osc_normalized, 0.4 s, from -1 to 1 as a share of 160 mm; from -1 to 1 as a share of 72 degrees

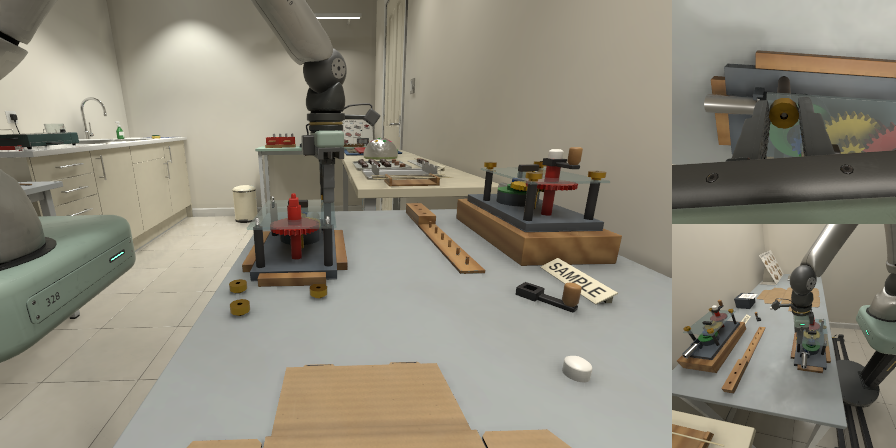R 473 260 896, 0 0 -100, 12 -99 0, 24. Base. Camera 451 -409 1029, 5 96 -28, 100 -6 -1

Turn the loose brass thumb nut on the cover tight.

[0.000, 0.000, 0.000, 0.000, 0.000, -0.469, 0.74, 0.000, 0.000, 0.000]
